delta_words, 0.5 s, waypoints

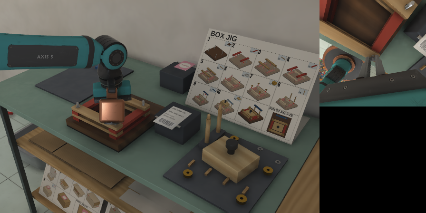R -147 626 912, 0 100 0, 99 0 14, 14. Base. Camera 730, 0 54 84, 100 1 0

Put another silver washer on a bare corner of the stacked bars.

R down 11 close 14 B500500500
